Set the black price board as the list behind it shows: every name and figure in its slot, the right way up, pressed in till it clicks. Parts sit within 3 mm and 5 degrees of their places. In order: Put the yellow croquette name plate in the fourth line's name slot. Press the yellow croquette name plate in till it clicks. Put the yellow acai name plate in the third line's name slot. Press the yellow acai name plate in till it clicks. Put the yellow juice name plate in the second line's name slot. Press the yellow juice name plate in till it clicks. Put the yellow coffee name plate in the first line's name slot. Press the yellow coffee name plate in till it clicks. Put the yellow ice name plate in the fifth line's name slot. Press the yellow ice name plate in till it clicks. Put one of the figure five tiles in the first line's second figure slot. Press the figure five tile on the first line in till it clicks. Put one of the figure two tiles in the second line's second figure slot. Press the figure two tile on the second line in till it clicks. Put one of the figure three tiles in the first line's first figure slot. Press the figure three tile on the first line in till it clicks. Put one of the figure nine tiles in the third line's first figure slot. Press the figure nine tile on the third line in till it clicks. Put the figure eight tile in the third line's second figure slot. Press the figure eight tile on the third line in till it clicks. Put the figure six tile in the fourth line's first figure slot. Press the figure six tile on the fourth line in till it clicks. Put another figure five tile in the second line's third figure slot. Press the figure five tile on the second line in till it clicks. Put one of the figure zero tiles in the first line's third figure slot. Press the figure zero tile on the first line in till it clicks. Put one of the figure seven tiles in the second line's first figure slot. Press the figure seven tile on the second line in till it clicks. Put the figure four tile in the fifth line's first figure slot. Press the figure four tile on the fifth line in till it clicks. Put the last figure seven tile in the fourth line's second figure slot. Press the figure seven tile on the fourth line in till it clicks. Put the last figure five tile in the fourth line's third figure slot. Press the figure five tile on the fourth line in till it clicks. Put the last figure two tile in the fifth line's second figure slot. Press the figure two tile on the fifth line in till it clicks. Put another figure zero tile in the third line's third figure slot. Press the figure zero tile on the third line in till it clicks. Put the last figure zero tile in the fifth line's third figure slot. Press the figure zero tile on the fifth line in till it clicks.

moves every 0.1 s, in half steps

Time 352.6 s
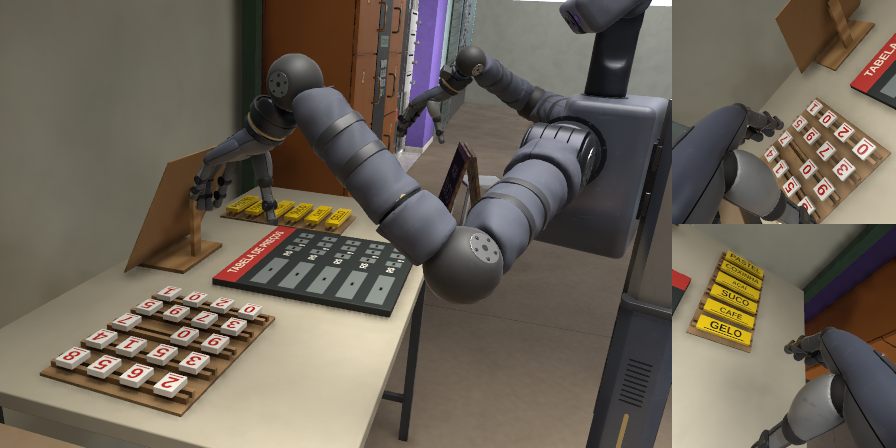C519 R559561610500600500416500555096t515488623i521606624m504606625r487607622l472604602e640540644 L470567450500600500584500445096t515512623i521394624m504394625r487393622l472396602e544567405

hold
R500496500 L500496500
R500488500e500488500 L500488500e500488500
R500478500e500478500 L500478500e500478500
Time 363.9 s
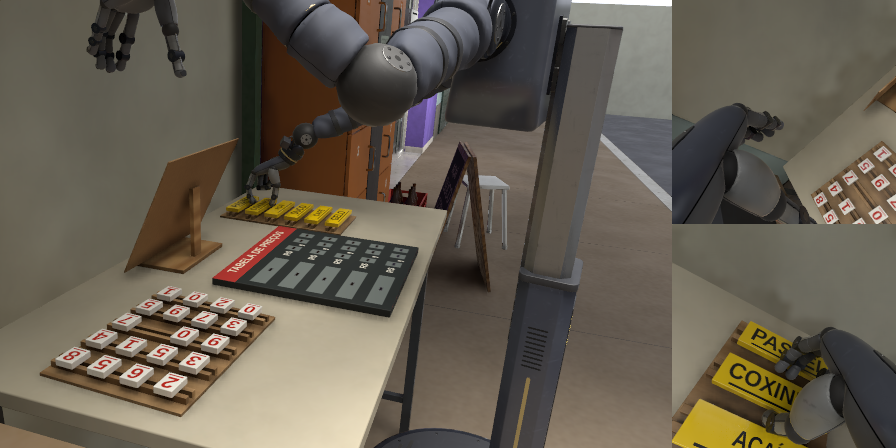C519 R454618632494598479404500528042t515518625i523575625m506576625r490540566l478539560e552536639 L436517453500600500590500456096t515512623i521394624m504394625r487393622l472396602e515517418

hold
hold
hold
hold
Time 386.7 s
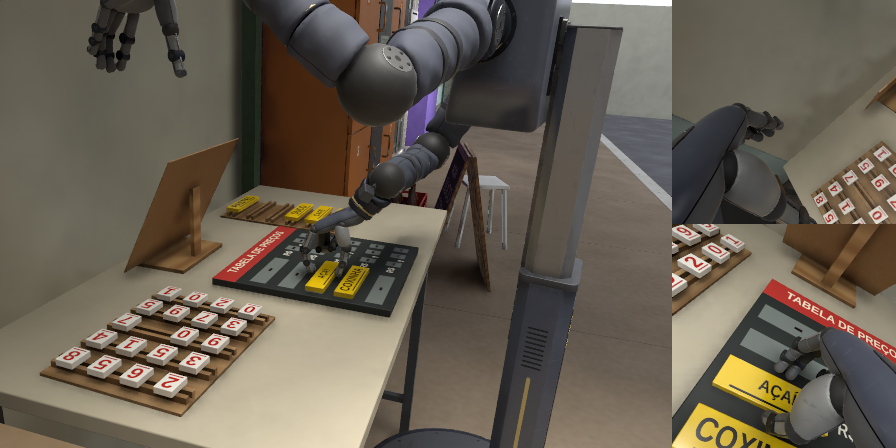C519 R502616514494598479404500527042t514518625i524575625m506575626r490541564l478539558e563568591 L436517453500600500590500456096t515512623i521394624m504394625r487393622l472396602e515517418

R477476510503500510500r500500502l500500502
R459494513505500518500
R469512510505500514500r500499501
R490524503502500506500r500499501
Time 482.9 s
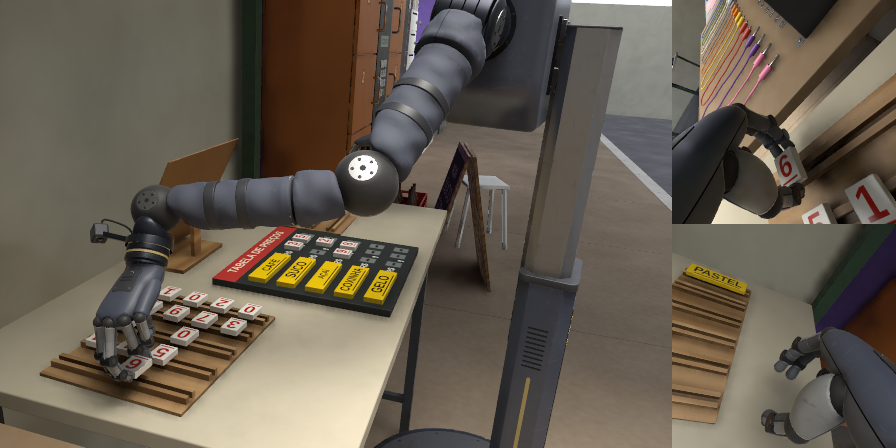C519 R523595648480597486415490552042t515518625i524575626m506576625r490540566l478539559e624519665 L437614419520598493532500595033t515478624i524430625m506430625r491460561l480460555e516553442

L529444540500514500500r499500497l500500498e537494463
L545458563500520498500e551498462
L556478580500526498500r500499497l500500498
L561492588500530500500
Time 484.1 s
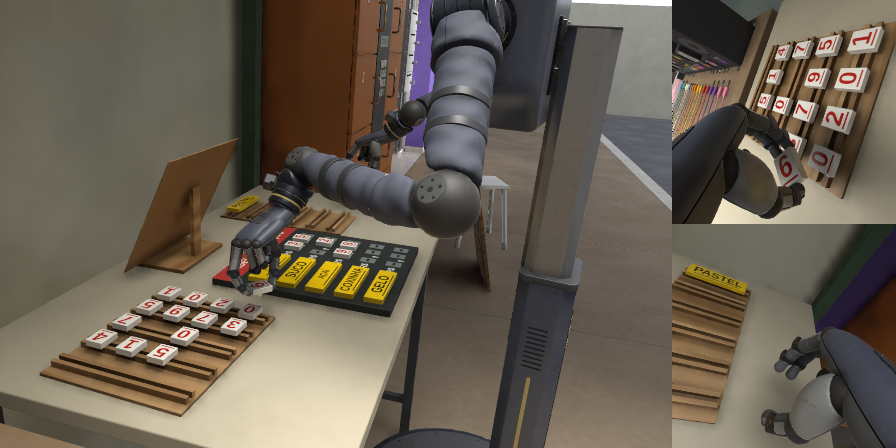C519 R523595648480597486415490552042t515518625i524575626m506576625r490540566l478539559e624519665 L475607472512598482583500556033t515478625i523430625m506430625r490458556l478458551e543556433

L563502587500530500500e513516515
L563502587500530500500e512518519
L561502588502530498500e510520523
L561502588502530498500t500488498r500499500e510522529
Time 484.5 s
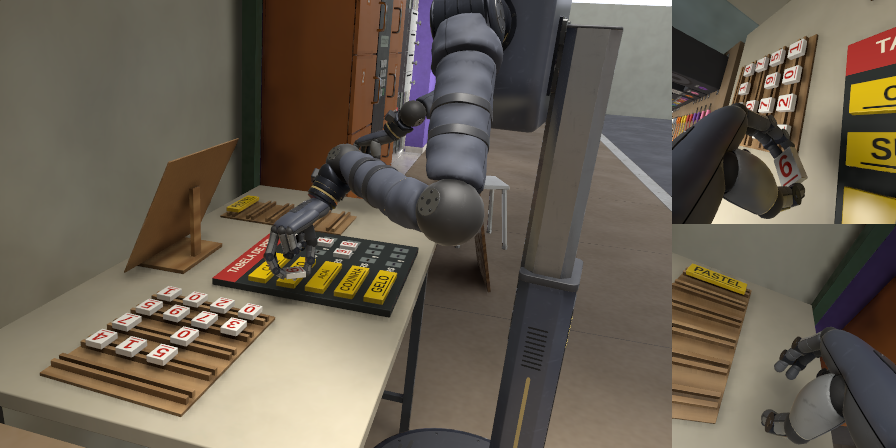C519 R523595648480597486415490552042t515518625i524575626m506576625r490540566l478539559e624519665 L489608491508598479593500536033t515478625i523430625m506430625r490458556l478458551e545560437

L563502589500532500500e511524533
L563502589500532500500e509526535
L563502587502530500500e509528539
L563502587502530500500e509528543
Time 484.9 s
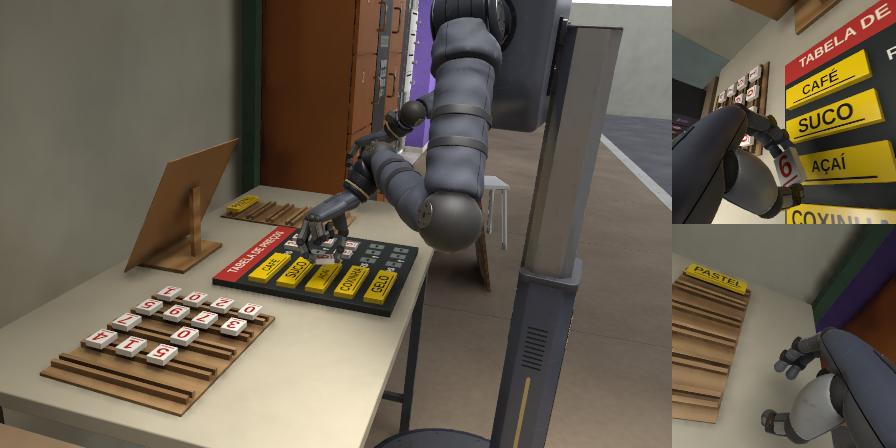C519 R523595648480597486415490552042t515518625i524575626m506576625r490540566l478539559e624519665 L503608511502598478599501512033t514479625i523430625m506430625r490457556l478458551e548566445

L563502587500530498500e510526547
L563502587500530498500e510524551
L563502587500532500500e512524551
L563504585500532500500e512524553
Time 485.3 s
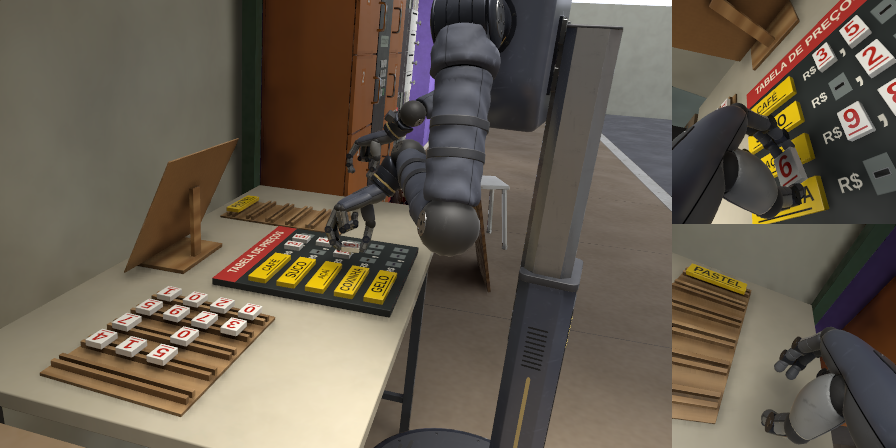C519 R523595648480597486415490552042t515518625i524575626m506576625r490540566l478539559e624519665 L517609530497597478599501489033t514479625i523430625m506430625r490457556l478458551e550572456

L561510586502530500500e512520553
L550520570502524498500e509514543
L531532544500516498500
L516530521500508500500
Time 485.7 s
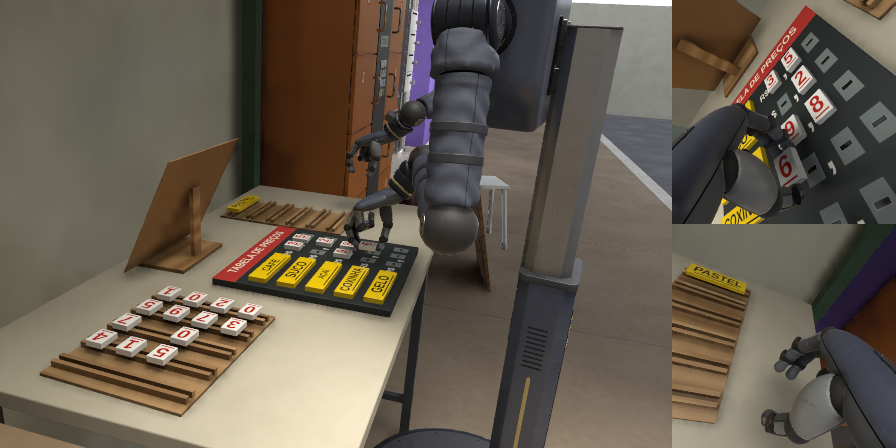C519 R523595648480597486415490552042t515518625i524575626m506576625r490540566l478539559e624519665 L526614543494597478596500473033t514479625i523430625m506430625r490457556l478458551e552575466

L506516506
hold
hold
hold
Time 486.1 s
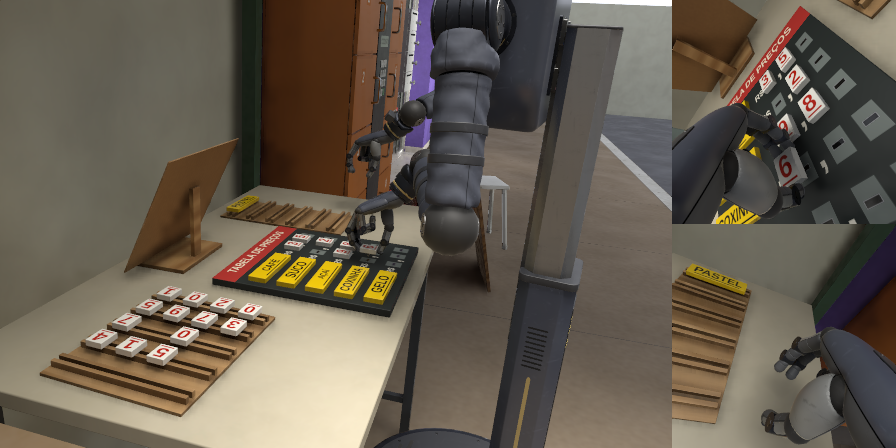C519 R523595648480597486415490552042t515518625i524575626m506576625r490540566l478539559e624519665 L526615544493597479596500473033t514479625i523430625m506430625r490457556l478458551e552575466

L498506500
L496512502
L498514500
L498512500
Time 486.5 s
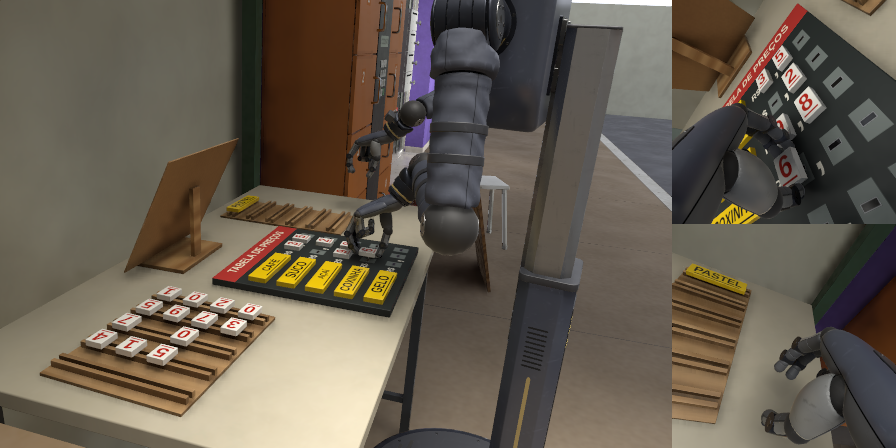C519 R523595648480597486415490552042t515518625i524575626m506576625r490540566l478539559e624519665 L526617544494597479596500473033t514479625i523430625m506430625r490457556l478458551e552575466

L500512500
L500510500
L500506500
hold
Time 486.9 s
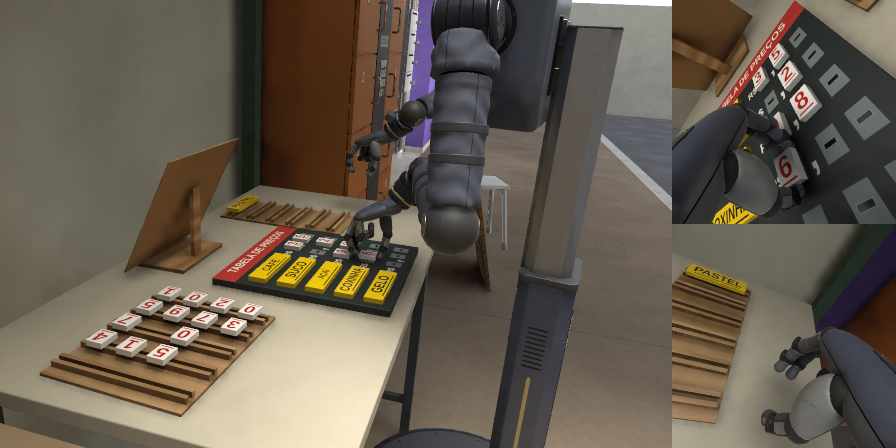C519 R523595648480597486415490552042t515518625i524575626m506576625r490540566l478539559e624519665 L526619544494597479596500473033t514479625i523430625m506430625r490457556l478458551e553575466

hold
Lt500491498i500504499m500504499
Lt500497500i500501500m500501500
Lt500501500i500499500m500499500
Lt500502500i500497500m500498500
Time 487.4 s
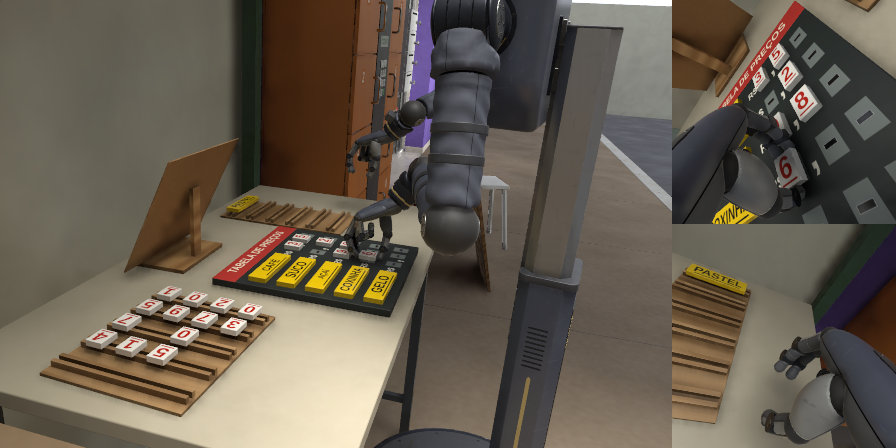C519 R523595648480597486415490552042t515518625i524575626m506576625r490540566l478539559e624519665 L526619544493597479596500473036t514481625i523430625m506429625r490457556l478458551e553575466

Lt500503500i500496500m500496500
Li500496500
Li500496500
Lm500499500
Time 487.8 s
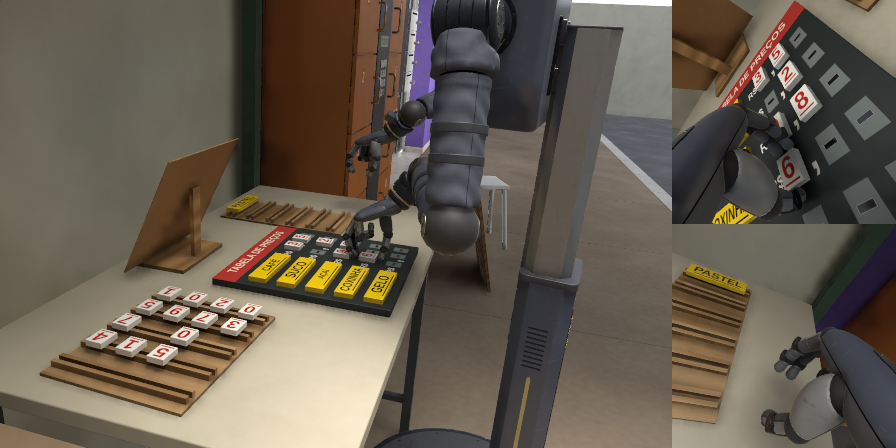C519 R523595648480597486415490552042t515518625i524575626m506576625r490540566l478539559e624519665 L526619544493597479596500473042t514483625i523426625m506426625r490457556l478458551e553575466

Li500497501
hold
L500498500
L500484500i500497500
L496470500502500500500
L476476504505500510500t501499500i500500499r500500503l500501501
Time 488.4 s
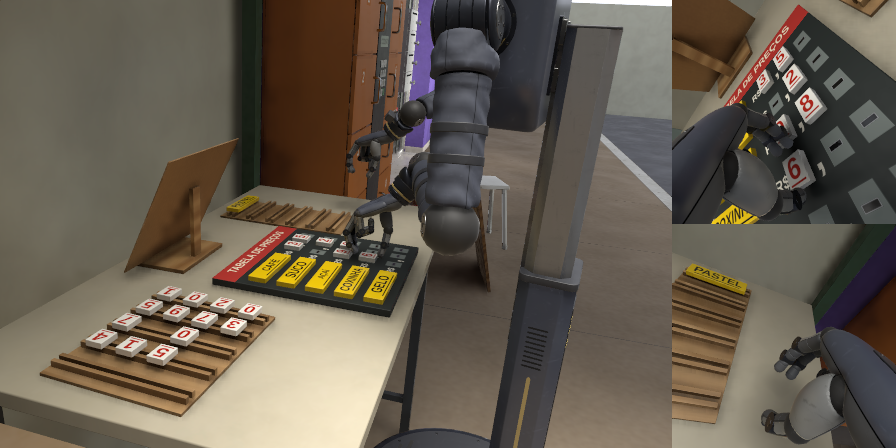C519 R523595648480597486415490552042t515518625i524575626m506576625r490540566l478539559e624519665 L525616544494598479596501473044t514483625i523424626m506425625r490457556l478458551e553575466

L461492509506500520500m500499500r500501504l501502505
L470510506503500514500r500502507l500502504e480498500
L488522501r500501504
L498528500r500500503l501502503
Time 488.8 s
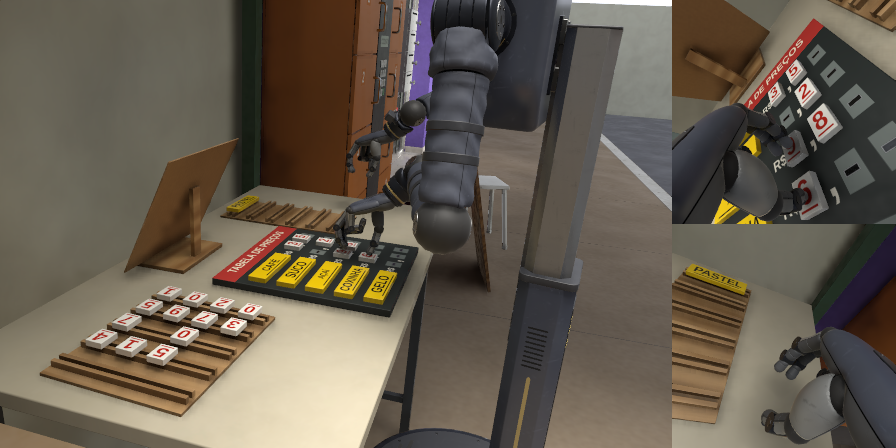C519 R523595648480597486415490552042t515518625i524575626m506576625r490540566l478539559e624519665 L519616546485597482596510473045t513484625i523424625m506425625r490459562l478461555e549575466

L500536496t502497500r500500502l501501503
L499536492t505497500l501500502
Lt508498501l500499501
L493532488t510499501r500501501l500499501
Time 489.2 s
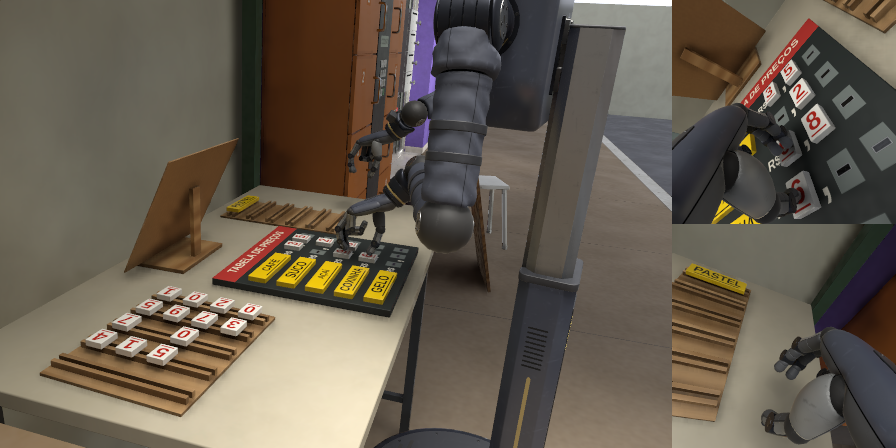C519 R524595648480597486415490552042t515518625i524575626m506576625r490540566l478539559e624519665 L520617547487597482596508473042t508481623i523424625m506425625r490459564l479461558e550575467

Lt512500502
L493526488t513499502r500501501l500500501
L495502488t514499502
L491476485500498506500t514499502
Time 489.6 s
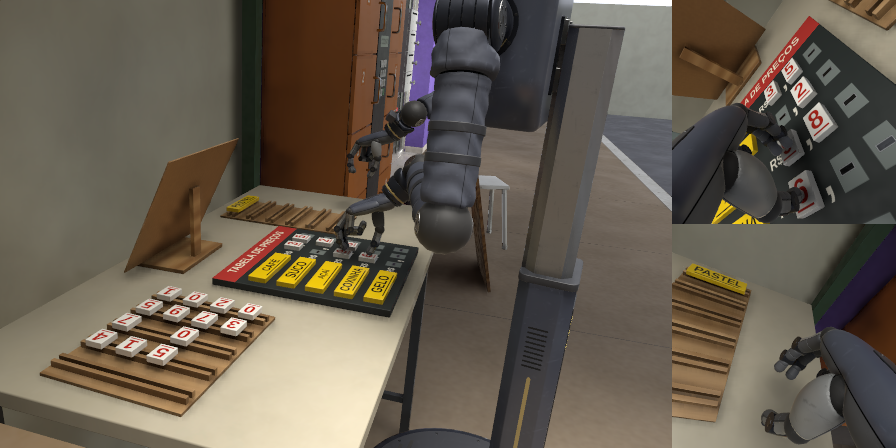C519 R524595648480597486415490552042t515518625i524575626m506576625r490540566l478539559e624519665 L520616545487597481596507473042t513482624i523424625m506425625r490460565l479461559e550575467

L475456468504490506500t511499501
L462450443504478504500t498500500e489488463
L450468422506470502500t493501500e486482451
L439486410506466502500t493501499e492476442
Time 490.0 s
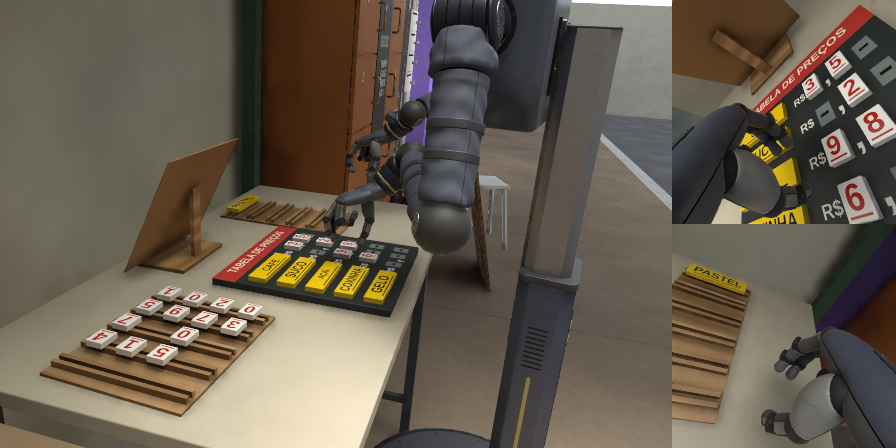C519 R523595648480597486415490552042t515518625i524575626m506576625r490540566l478539559e624519665 L512608534488598482599510487042t519481625i523424625m506425625r490460565l479461559e548573459

L435496407506464502500e493474440
L435500407506464502500e494472444
L437502407504464502500t499500500l500500501e494472446
L437500409504466500500r500500501e494470452
